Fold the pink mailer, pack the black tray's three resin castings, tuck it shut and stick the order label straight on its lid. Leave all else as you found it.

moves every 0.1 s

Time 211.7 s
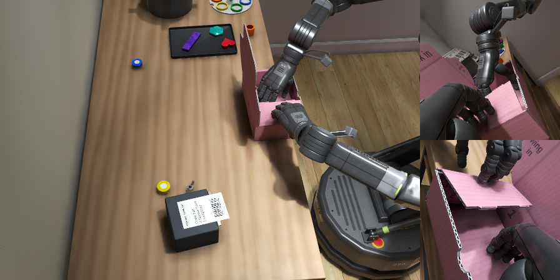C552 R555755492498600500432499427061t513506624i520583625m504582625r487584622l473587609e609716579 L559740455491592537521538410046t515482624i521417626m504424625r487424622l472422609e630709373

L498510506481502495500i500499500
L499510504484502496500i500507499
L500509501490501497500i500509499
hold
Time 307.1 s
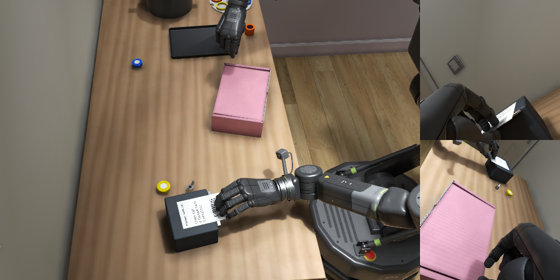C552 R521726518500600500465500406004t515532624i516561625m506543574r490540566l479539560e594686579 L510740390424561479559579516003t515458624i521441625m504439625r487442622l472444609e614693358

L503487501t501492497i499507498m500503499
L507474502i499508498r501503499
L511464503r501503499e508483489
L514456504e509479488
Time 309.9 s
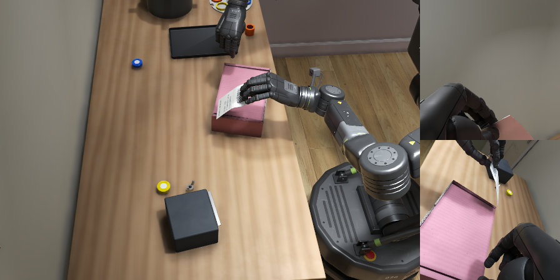C552 R521726518500600500465500406004t515532624i516561625m506543574r490540566l479539560e594686579 L527715463412547510547588503000t515455623i520444625m504442624r488446621l472444609e595694383

L509504555500507500500e486510540
L509506555500505500500t501496499i500506498m500503499e488511544
L509510550500503500500e491513543
L508510541e494512538
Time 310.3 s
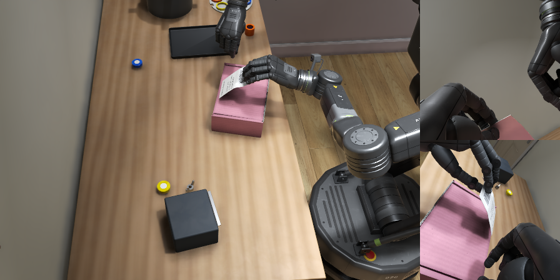C552 R521726518500600500465500406004t515532624i516561625m506543574r490540566l479539560e594686579 L530718486413547516548588499000t515455623i521444625m504442624r488446621l472444609e590698399

L507512527e498511527
L506514512e501510514
L507514501e503509504
L509514496e503509500
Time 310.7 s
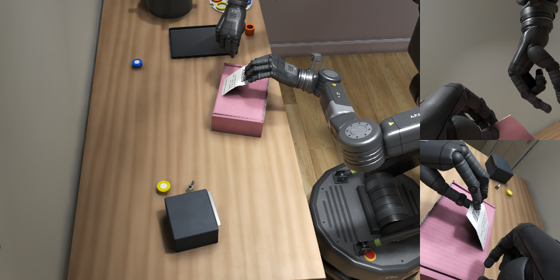C552 R521726518500600500465500406004t515532624i516561625m506543574r490540566l479539560e594686579 L532724491413547516548588499000t515455623i521444625m504442624r488446621l472444609e590702407

L511514496
L511514497
L511514498
L511514497
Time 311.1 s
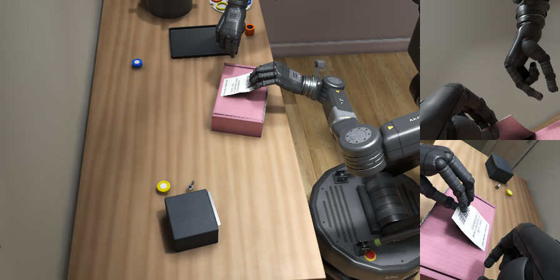C552 R521726518500600500465500406004t515532624i516561625m506543574r490540566l479539560e594686579 L536730491413547516548588499000t515455623i521444625m504442624r488446621l472444609e591706406

L509513497
L508511498
L505508499e501503502
hold
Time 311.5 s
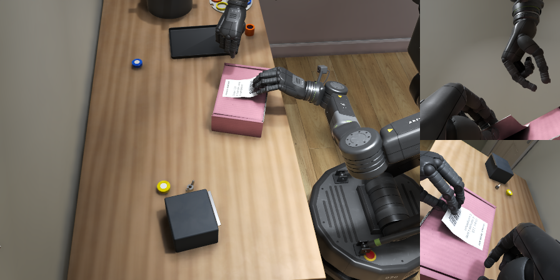C552 R521726518500600500465500406004t515532624i516561625m506543574r490540566l479539560e594686579 L538734490413547516548588499000t515455623i521444625m504442624r488446621l472444609e593709406

L501500499
hold
hold
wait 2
L501498498
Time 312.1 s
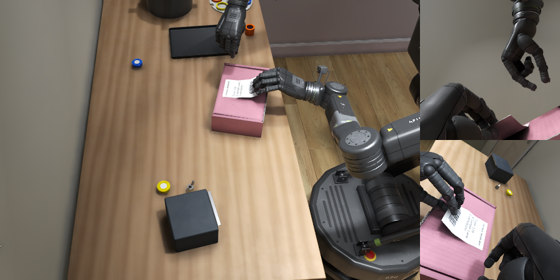C552 R521726518500600500465500406004t515532624i516561625m506543574r490540566l479539560e594686579 L538734490413547516548588499000t515455623i521444625m504442624r488446621l472444609e592709407

hold
hold
L501499499
hold
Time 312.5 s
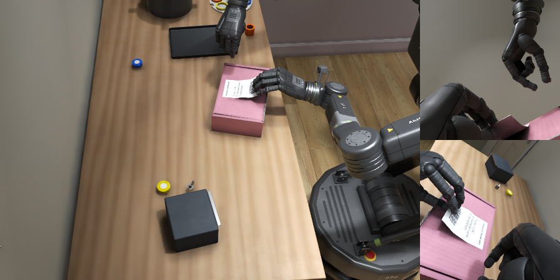C552 R521726518500600500465500406004t515532624i516561625m506543574r490540566l479539560e594686579 L538734490413547516548588499000t515455623i521444625m504442624r488446621l472444609e593709406

hold
R500501489
R498504477
R497507464
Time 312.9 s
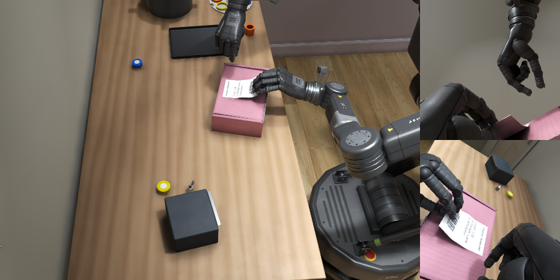C552 R520727513500600500465500406004t515532624i516561625m506543574r490540566l479539560e592686577 L538734490413547516548588499000t515455623i521444625m504442624r488446621l472444609e593709406

R495509458
R495510454
R496512456e485503472
R498516468
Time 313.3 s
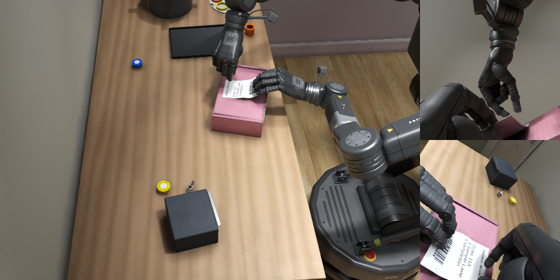C552 R518732496500600500465500406004t515532624i516561625m506543574r490540566l479539560e587688567 L538734490413547516548588499000t515455623i521444625m504442624r488446621l472444609e593709406

R499518481
R500517493
R501511497500500500500
R501508500
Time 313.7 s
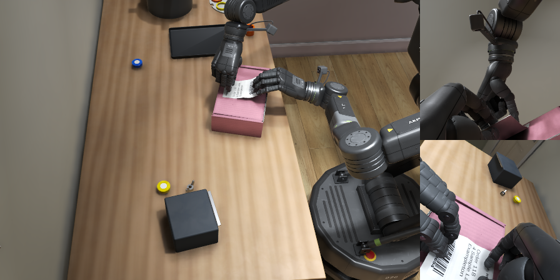C552 R518738493500600500465500406004t515532624i516561625m506543574r490540566l479539560e585691563 L538734490413547516548588499000t515455623i521444625m504442624r488446621l472444609e593709406

R501506499
R501507500
R501509500
R501510500i500501501
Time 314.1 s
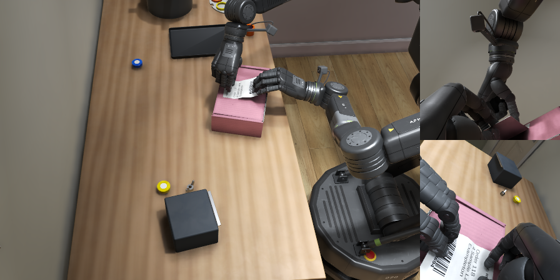C552 R518738493500600500465499406004t515532624i516560625m506543574r490540566l479539560e585691563 L539734490413547516547588499000t515456623i521444625m504443624r488446621l472444609e593709406

hold
Rt499500500i500502501
hold
Rt499501500i499503501
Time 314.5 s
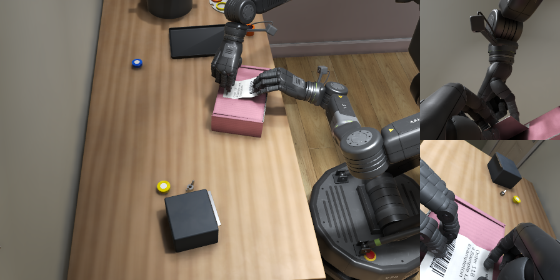C552 R518738493500600499465499406005t516531624i516559625m506543574r490540566l479539560e585691563 L539734490413547516548588499000t515456623i521444625m504443624r488446621l472444609e593709406

Ri499504501
hold
Rt498502500 Lt500497499i500503499m500501499
Ri499505501 Lt500499500i500499500m500500501
Lt500501500m500499500r500499500l500499500
Ri499505501 Lt500502500i500498500m500498500r500498500l500498500
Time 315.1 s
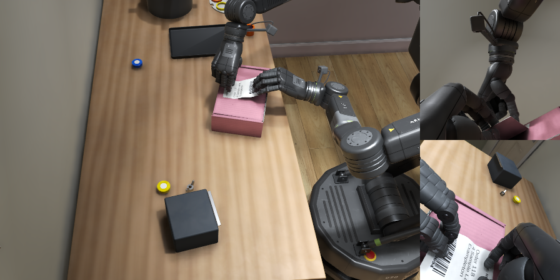C552 R518738493500600499465499406004t515532625i516560625m506543574r490540566l479539560e585691563 L539734490413547516547588499000t515457624i521443625m504442624r488445621l472444609e593709406

Ri499505501 Lt500503500i500498500m500497500r500497500l500497500
Lt500503500i500497500m500496500r500496500l500496500
Ri499506501 Lt500505500i500497500r500496500l500496500
Lt501504500i500498500m500500499
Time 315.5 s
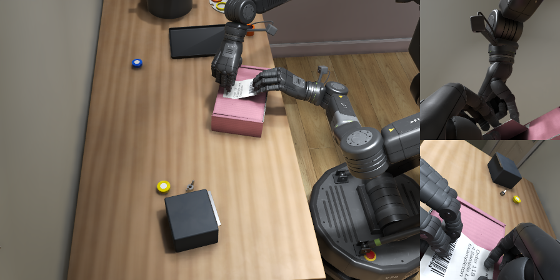C552 R518738493500600500465499406004t515532624i516560625m506543574r490540566l479539560e585691563 L539734490413547516547588499007t515461624i521440625m504438624r488441621l472439609e593709406

Lt501503500m500502500
hold
Ri499506501 Lm500502500
Lt501500499
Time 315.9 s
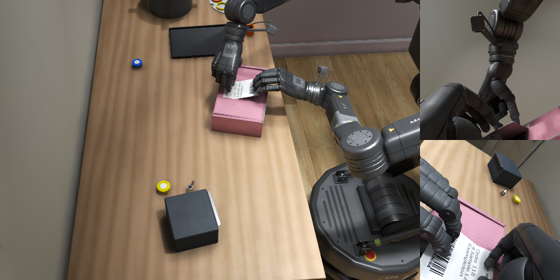C552 R518738493500600500465500406004t515533624i515561625m506543574r490540566l479539560e585691563 L539734490413547516547588499008t515463624i521440625m504440624r488440621l472438609e593709406

hold
Rt498501500 Lt501499499
Lt501498500
hold
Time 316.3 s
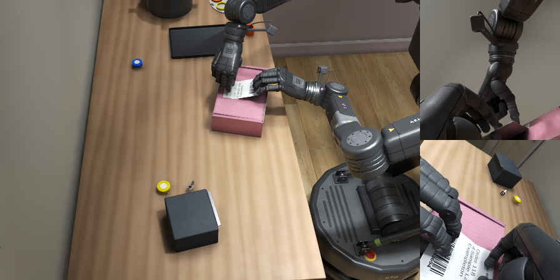C552 R518738493500600500465500406004t515533624i515561625m506543574r490540566l479539560e585691563 L539734490413547516547588499008t515463623i521440625m504441624r488440621l472438609e593709406

L502499499t501498500
L504499498
L507500498t501498500
L511499497
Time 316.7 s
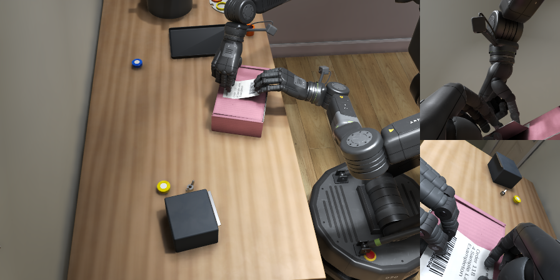C552 R518738493500600500465500406004t515533624i515561625m506543574r490540566l479539560e585691563 L540734490413547516547588499007t516462623i521440625m504441624r488440621l472438609e593709406

L517496495500501498500t499500500r500499500l500498500
Rt498500500i499506502 L520493490498502495500t499505500i500499500m500499501r500498500l500497500e500494487
L518487476497502492500t499506501m500498501e500484471
R501508499 L513482460496503490500e502474454
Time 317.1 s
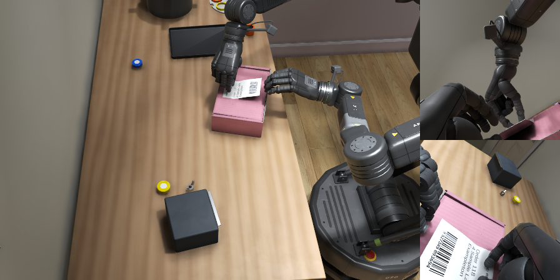C552 R518738493500600499465499406004t515533624i515561626m506543574r490540566l479539560e585691563 L548731484417554517554584495012t515466624i521439625m504440625r488438621l472436609e593707401

R502499499i499506501 L502479448496503489500t500503501e508467441
R503490499 L494479445496504489500e514462438
R510487498 L489479446496504489500t500501500e520459440
R517487497t501499500i500499500 L488479447496504488500e525457443
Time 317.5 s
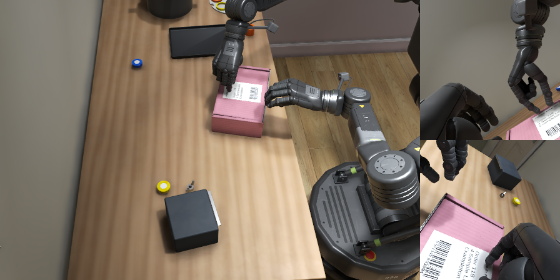C552 R519736493500600500465500406007t513533624i515566626m506543574r490540566l479539560e586690564 L546725466426565518564576489014t515468625i521439625m504439625r488438621l472435609e598693378

R524496497i501496499 L488479447495504488500r499500501e531458447
R523504496i501495499 L487480448495504489500e534460454
R515511498t501500500 L488482455496503491500
R507514499 L490486464497502492500
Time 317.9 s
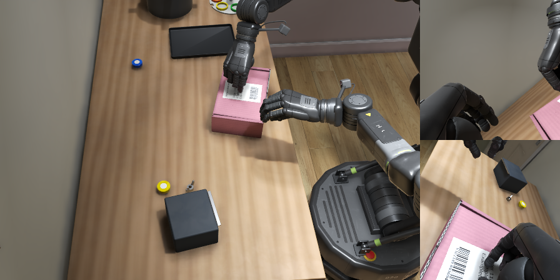C552 R527737492500600500465500406005t515532624i516561626m506543574r490540566l479539560e588691569 L541717445438577517574564481014t515468624i521439625m504439625r487438622l472435609e610678359

R501513500 L494492480
R501511500
R501510501
Ri499501500 L500500500500500500500
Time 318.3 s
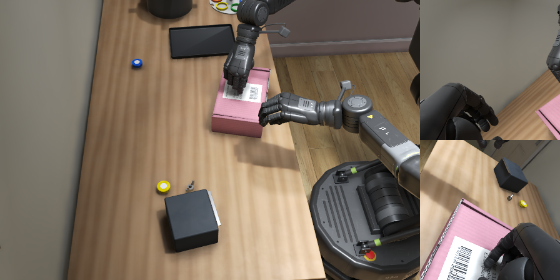C552 R527738491499600500465499406005t515532624i516560625m506543574r490540566l479539560e588692568 L540716441440579516576562479014t515468624i521439625m504439625r487438622l472435609e614675356

Rt500501500
R501508501i499502500
R501499501
R502490501
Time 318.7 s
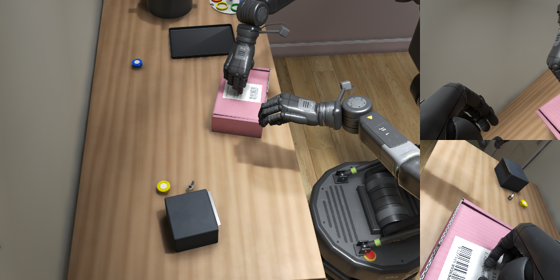C552 R527738491500600500465500406005t515532624i515561625m506543574r490540566l479539560e588692568 L540716441440579516576562480014t515468624i521439625m504439625r487438622l472435609e614675356

R510486499t501501500
R518487497e504492510
R525496496i500499500
R523504497t500499500
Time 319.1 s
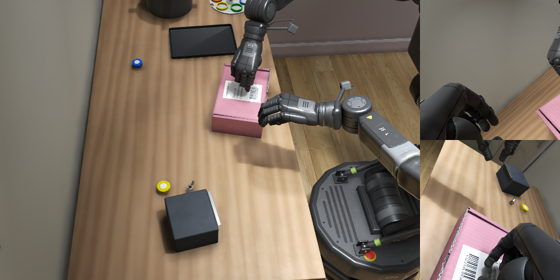C552 R533735490500600500465500406004t515533624i515561625m506543574r490540566l479539560e590690572 L540716441440579516576562480014t515468624i521439625m504439625r487438622l472435609e614675355

R516511498
R507513499
R502513500
R501510500
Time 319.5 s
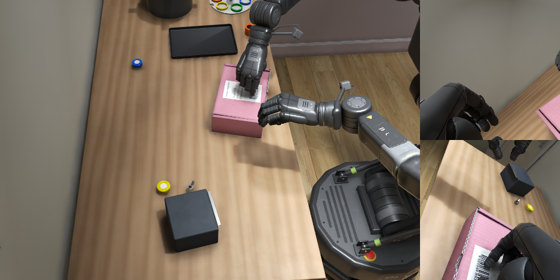C552 R536739490500600500465499406005t515531624i516560625m506543574r490540566l479539560e591692573 L540716441440579516576562480014t515468624i521439625m504439625r487438622l472435609e614675356

R501509501t500501500i500501500
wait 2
Rt500501500
Rt500505499i500496499m500500499r500500499l500500499
Rt500510498i501492498m500500497r500500497l501500497 L499500501
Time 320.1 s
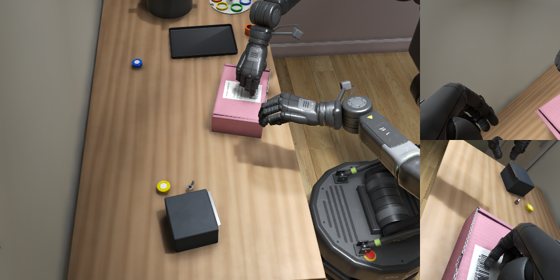C552 R536739490500600500465500406005t515532624i516560625m506543574r490540566l479539560e591692573 L540716441440579516576562480014t515468624i521439625m504439625r487438622l472435609e614675356

Rt500510497 L498501501
R501509500t499498501i499504502m500500501r500500501l500500501
Rt500493502i499508502l500500502
Rt499491503i498510503
